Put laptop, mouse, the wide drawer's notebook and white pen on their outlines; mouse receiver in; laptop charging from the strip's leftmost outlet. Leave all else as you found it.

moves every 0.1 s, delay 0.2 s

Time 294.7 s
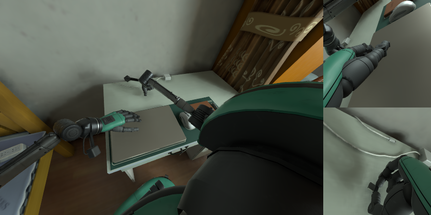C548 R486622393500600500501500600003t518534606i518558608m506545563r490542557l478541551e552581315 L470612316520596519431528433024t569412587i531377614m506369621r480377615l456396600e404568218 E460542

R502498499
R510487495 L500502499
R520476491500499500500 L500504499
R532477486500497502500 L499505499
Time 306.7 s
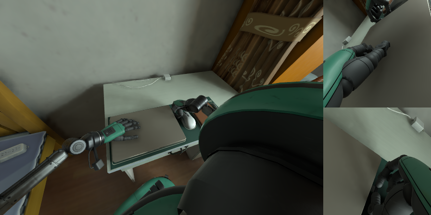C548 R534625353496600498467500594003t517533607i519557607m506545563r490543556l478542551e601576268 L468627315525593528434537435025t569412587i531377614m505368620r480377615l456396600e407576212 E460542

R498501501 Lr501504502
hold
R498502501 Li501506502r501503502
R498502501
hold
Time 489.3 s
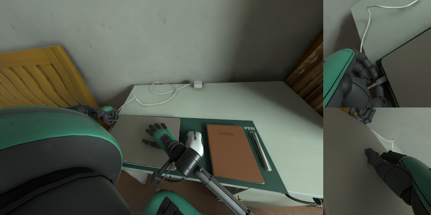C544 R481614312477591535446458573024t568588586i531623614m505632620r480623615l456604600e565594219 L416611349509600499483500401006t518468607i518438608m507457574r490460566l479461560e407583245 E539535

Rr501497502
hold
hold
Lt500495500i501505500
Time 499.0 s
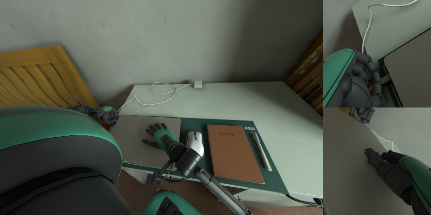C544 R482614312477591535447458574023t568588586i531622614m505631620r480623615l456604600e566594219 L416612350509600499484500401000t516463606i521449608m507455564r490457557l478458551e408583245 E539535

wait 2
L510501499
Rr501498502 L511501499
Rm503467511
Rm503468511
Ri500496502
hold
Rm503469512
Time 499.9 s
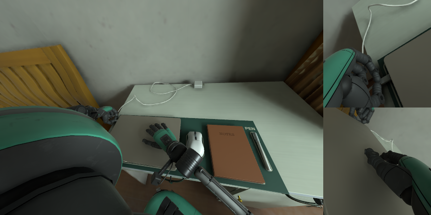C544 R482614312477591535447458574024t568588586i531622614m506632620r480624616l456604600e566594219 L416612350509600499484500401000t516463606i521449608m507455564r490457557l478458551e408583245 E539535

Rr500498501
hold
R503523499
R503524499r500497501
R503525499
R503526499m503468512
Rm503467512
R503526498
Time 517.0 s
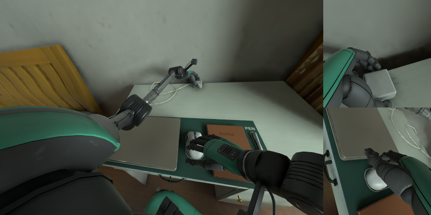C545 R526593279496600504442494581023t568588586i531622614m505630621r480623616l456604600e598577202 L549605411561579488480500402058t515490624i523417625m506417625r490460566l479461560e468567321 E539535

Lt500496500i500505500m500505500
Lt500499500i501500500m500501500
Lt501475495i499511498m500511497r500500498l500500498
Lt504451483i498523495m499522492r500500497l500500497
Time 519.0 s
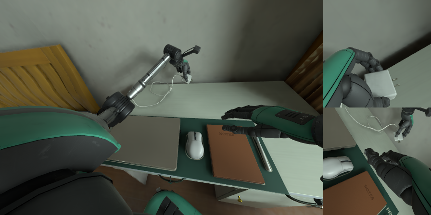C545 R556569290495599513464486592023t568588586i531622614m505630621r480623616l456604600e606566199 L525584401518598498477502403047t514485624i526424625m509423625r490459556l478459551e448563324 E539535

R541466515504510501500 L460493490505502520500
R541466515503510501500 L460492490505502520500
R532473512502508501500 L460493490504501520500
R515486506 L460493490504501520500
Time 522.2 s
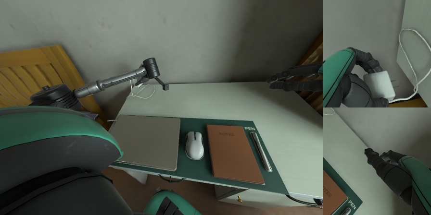C545 R577551299496598521481479596023t568588586i531622614m505630621r480623615l456604600e609558202 L460574387425562524469500405047t511486624i524425625m505423625r490457556l478458551e411543316 E539535

hold
B499502501
Lt512437466 B496506505
B492513510
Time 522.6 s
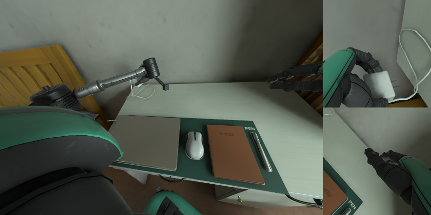C545 R577551299495598521481479596023t568588586i531622614m505630621r480623615l456604600e609558202 L460574387425562524469500405047t511486624i524425625m505423625r490457556l478458551e411543316 E539535

B487521515
B482528519
B478533523
B475537527
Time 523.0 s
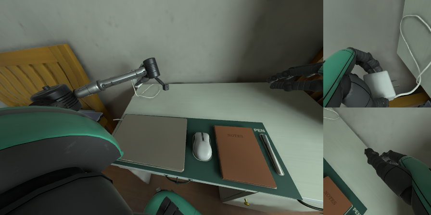C545 R577552299495598521481479596023t568588586i531622614m505630621r480623615l456604600e609558202 L460574387425561524469500405047t512486624i524425625m505423625r490457556l478458551e411543316 E539535

Lt512437465 B473541530
B471544532
B470545533
B470546533
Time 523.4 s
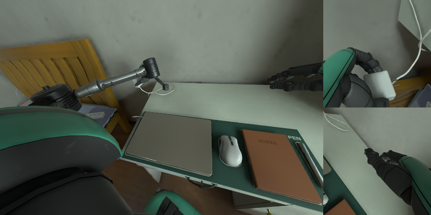C545 R577551299495598521481479596023t568588586i531622614m505630621r480623615l456604600e609558202 L460574387425562524469500405047t513486625i524424625m505424625r490457556l478458551e411543316 E539535

B470545533
B471543532
B473540529
B477536526
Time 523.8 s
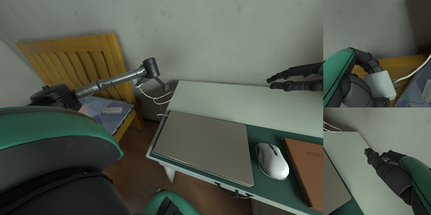C545 R577551299496598520481479596023t568588586i531622614m505630621r480623615l456604600e610558202 L460575387425562524469500405047t514486625i524424625m505424625r490457556l478458551e412543316 E539535

B480531522
B484525519
L502499499 B488519514
B493512509
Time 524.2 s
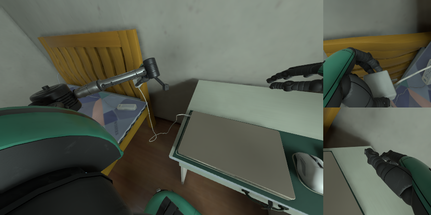C545 R577551299496598520481479596023t568588586i531622614m505630621r480623615l456604600e610558202 L460575387425562524469500405047t514486625i524424625m505424625r490457556l478458551e412543316 E539535

B497506503
B500508503
B502518506
Lt511436465 B503532511
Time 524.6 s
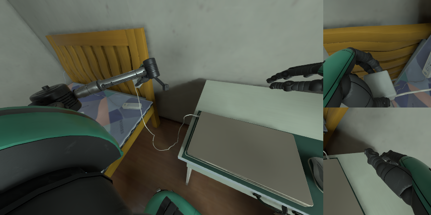C544 R577551299496598521481479596023t568588586i531622614m505630621r480623615l456604600e609558203 L460574387425562525469500405047t514486625i524424625m505424625r490457556l478458551e411543316 E539535

L495503503499500499500 B503544514
B503553518
B504558520
B504560521
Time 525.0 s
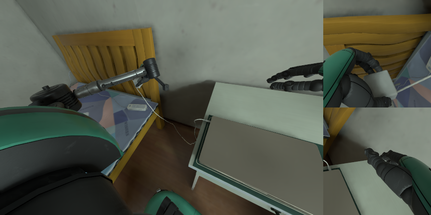C545 R577551299495598521481479596023t568588586i531622614m505630621r480623615l456604600e609558202 L460575387425562524469500405047t518486625i524424625m505425625r490457556l478458551e411543316 E539535

B504560520
L500499500 B504557519
B503550517
B503541515
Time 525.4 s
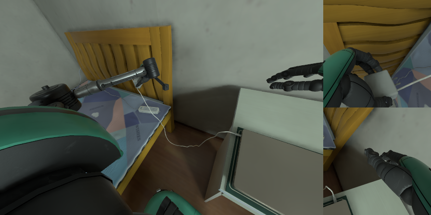C545 R577551299496598520481479596023t568588586i531622614m505630621r480623615l456604600e609558202 L460575387425562524469500405047t518486625i524424625m505425625r490457556l478458551e411543316 E539535

B502530511
B501517506
Lt506436465m500529488
hold
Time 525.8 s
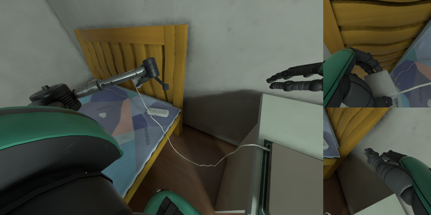C545 R577551299496598520481479596023t568588586i531622614m505630621r480623615l456604600e610558201 L460575387426562524469500405047t518486625i524424625m505425625r490457556l478458551e412543315 E539535

hold
hold
hold
hold
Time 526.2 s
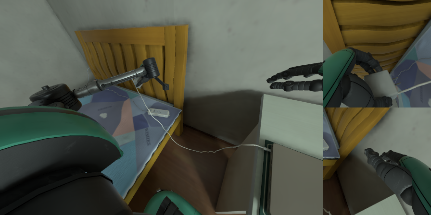C544 R577551299495598521481479596023t568588586i531622614m505630621r480623615l456604600e609558202 L460574387425562524469500405047t518486625i524424625m506425625r490457556l478458551e411543316 E539535

hold
Lt505436465
hold
hold
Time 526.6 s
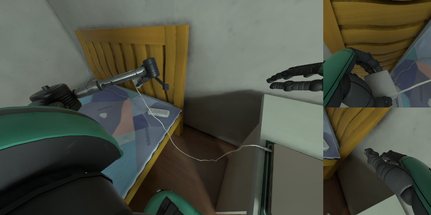C545 R577551299496598521481479596023t568588586i531622614m505630621r480623615l456604600e609558202 L460574387425562524469500405047t517486625i524424625m506425625r490457556l478458551e411543316 E539535

hold
hold
hold
Re506487493
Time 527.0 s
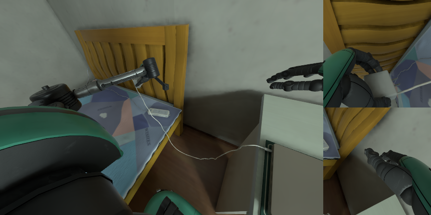C545 R577551299496598521481479596023t568588586i531622614m505630621r480623615l456604600e609558202 L460575387425562524469500405047t515486625i524425625m507424625r490457556l478458551e411543316 E539535

Re512472485
Re514464481
Re511465483
Re508466485
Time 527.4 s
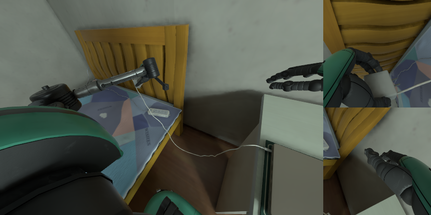C545 R577552299496598520481479596023t568588586i531622614m505630621r480623615l456604600e613549197 L460575387425562524469500405047t515486625i524425625m507424625r490457556l478458551e411543316 E539535

R500498500e506467486
Re504469488
Re502469490
Re501471490
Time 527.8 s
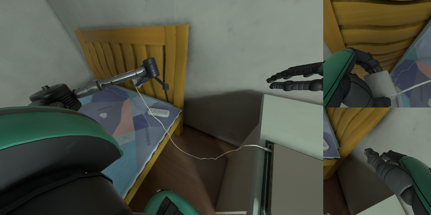C545 R577551299496598520481479596023t568588586i531622614m505630621r480623615l456604600e616536192 L460575387425562524469500405047t515486625i524425625m507424625r490457556l478458551e411543316 E539535

R501499499e500473490
Re499474491
R500499500501500500500e497473494
Re496472495
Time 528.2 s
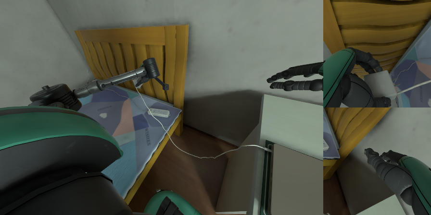C545 R577551299496598520481479596023t568588586i531622614m505630621r480623615l456604600e616524188 L460575387425562524469500405047t515486625i524425625m507424625r490457556l478458551e411543316 E539535

Re495473495 Le500500500
Re494474496
R500499500e493473497
Re492473497
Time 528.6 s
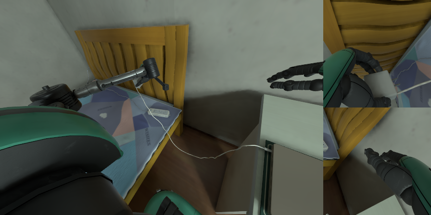C545 R577552299496598521481479596023t568588586i531622614m505630621r480623615l456604600e614513186 L460575387425562524469500405047t515486625i524425625m507424625r490457556l478458551e411543316 E539535

Re490471498
Re488470499
Re490476499
hold
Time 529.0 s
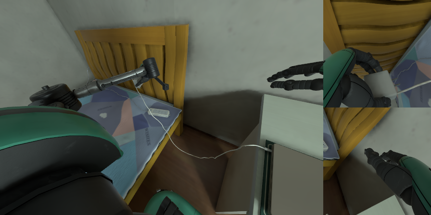C545 R577551299495598521481479596023t568588586i531622614m505630621r480623615l456604600e610501185 L460574387425562524469500405047t515486625i524425625m507424625r490457556l478458551e411543316 E539535

hold
hold
R500500500e502505500 L500501500
R500506500e508522501 L500506500e501508501
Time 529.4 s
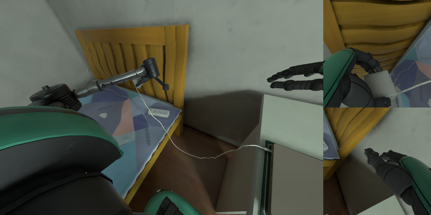C545 R577552299495598521481479596023t568588586i531622614m505630621r480623615l456604600e608498186 L460575387425562524469500405047t515486625i524425625m507424625r490457556l478458551e411543316 E539535

R500515500499500500500e514541503 L500514500e501517501
R501523501499500501500e517553505 L501521500499500501500e501523502
R502527501e515555505 L501526501e501524503
R501528501e513553505 L501527501e500523503
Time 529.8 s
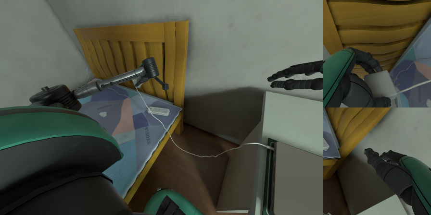C545 R575552298495598520481480596023t568588586i531622614m505630621r480623615l456604600e612507185 L458575385425562524469499405047t515486625i524425625m507424625r490457556l478458551e410544314 E539535

R500523500e510545505 L500523500e499520503
R500519500500500500500e509540505 L499518500e498516503
R500521499e509541506 L499520499e498516504
R500523500e509543507 L500522500e499515504
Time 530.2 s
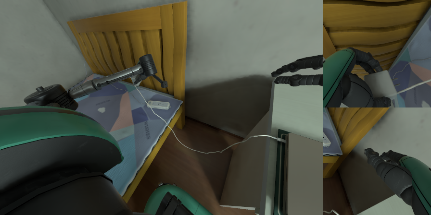C548 R572551294495598520480479596023t568588586i531622614m505630621r480623615l456604600e614515184 L454574381425562523470499405047t515486625i524425625m507424625r490457556l478458551e406540310 E539535

R500523500e509544508 L500522500e499512504
R499522500e508543508 L500521500e499508504
R499520499e508540508 L500519499e500504504
R499519499e508541509 L499518500e501499503
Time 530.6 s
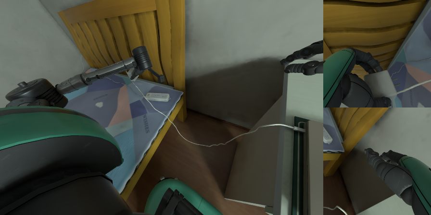C550 R567547290494598520479480596023t568588586i531622614m505630621r480623615l456604600e614519183 L448570375424562522471499404047t515486625i524425625m507424625r490457556l478458551e400532306 E539535

R499520499e508546511 L499520499e502495502
R499517499e508545513 L499516499e503492501
R499509498e507540515 L500508499e503492498
R499502498501500499500e504529512 L499501499501500499500e502494497
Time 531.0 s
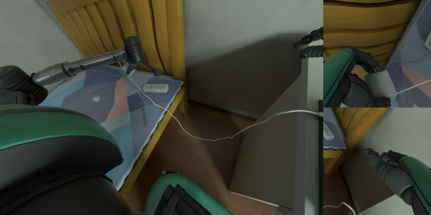C553 R562541285494598520478479595023t568588586i531622614m505630621r480623615l456604600e614523183 L442564368424561521473499404047t515486625i524425625m507424625r490457556l478458551e396516299 E539535

R499498499e501514507
hold
hold
hold
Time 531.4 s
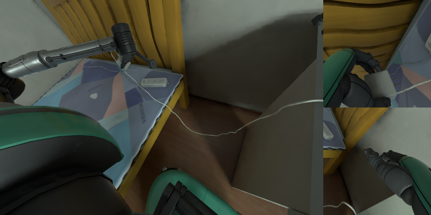C553 R561536283495598521477478595023t568588586i531622614m505630621r480623615l456604600e615526186 L440559366425562521473501404047t515486625i524425625m507424625r490457556l478458551e395509296 E539535

R501502500
hold
hold
hold
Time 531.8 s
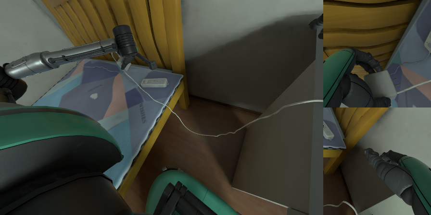C553 R561536283495598521477479595023t568588586i531622614m505630621r480623615l456604600e614526185 L440560366424562521473500404047t515486625i524425625m507424625r490457556l478458551e395509296 E539535

hold
hold
hold
Lt509436465m499530487
